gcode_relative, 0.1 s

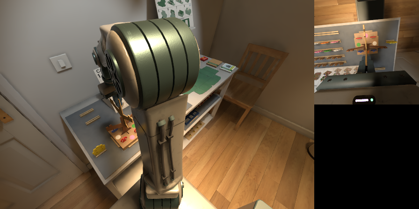R 424 -93 256, 0 0 -100, -1 100 0, 4. Base. Camera -18 93 684, 51 -50 -70, -70 -72 0

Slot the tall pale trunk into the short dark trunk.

G91 G1 X0.0 Y0.0 Z-2.6 A0.0 B0.0 C0.0 S0.0
